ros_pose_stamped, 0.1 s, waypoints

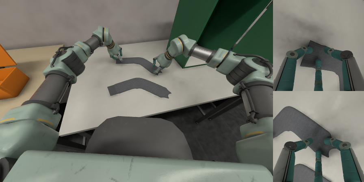R 651 -113 847, 35 31 -88, -66 -58 -47, 36, tips 0 -26 147, 22 13 146, -22 13 146. L 774 179 847, 43 -19 -88, 80 -37 47, 37, tips 0 26 147, 23 -13 147, -23 -13 147. Base. Head 3 52. Camera 102 4 1276, 61 3 -79, 5 -100 0
right_pose: {position: {x: 0.6506, y: -0.1134, z: 0.8467}, orientation: {x: -0.884, y: 0.400, z: -0.099, w: 0.220}}
right_gripper: {position: 0.0361}
right_thumb: {thumb_x: 0.0000, thumb_y: -0.0264, thumb_z: 0.1468}
right_index: {index_x: 0.0223, index_y: 0.0131, index_z: 0.1462}
right_middle: {middle_x: -0.0224, middle_y: 0.0130, middle_z: 0.1462}
left_pose: {position: {x: 0.7737, y: 0.1787, z: 0.8474}, orientation: {x: 0.816, y: 0.525, z: 0.133, w: 0.202}}
left_gripper: {position: 0.0372}
left_thumb: {thumb_x: 0.0000, thumb_y: 0.0265, thumb_z: 0.1467}
left_index: {index_x: 0.0231, index_y: -0.0133, index_z: 0.1468}
left_middle: {middle_x: -0.0231, middle_y: -0.0133, middle_z: 0.1468}
base: {forward: 0.0000, left: 0.0000, turn_left: 0.000}
head: {pan: 0.051, tilt: 0.908}

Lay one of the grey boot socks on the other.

right_pose: {position: {x: 0.6506, y: -0.1134, z: 0.8427}, orientation: {x: -0.882, y: 0.403, z: -0.100, w: 0.221}}
right_gripper: {position: 0.0359}
right_thumb: {thumb_x: 0.0000, thumb_y: -0.0263, thumb_z: 0.1459}
right_index: {index_x: 0.0226, index_y: 0.0133, index_z: 0.1463}
right_middle: {middle_x: -0.0226, middle_y: 0.0133, middle_z: 0.1463}
left_pose: {position: {x: 0.7737, y: 0.1787, z: 0.8434}, orientation: {x: 0.816, y: 0.525, z: 0.132, w: 0.202}}
left_gripper: {position: 0.0365}
left_thumb: {thumb_x: 0.0000, thumb_y: 0.0270, thumb_z: 0.1461}
left_index: {index_x: 0.0232, index_y: -0.0129, index_z: 0.1470}
left_middle: {middle_x: -0.0232, middle_y: -0.0129, middle_z: 0.1470}
base: {forward: 0.0001, left: -0.0003, turn_left: 0.001}
head: {pan: 0.045, tilt: 0.901}
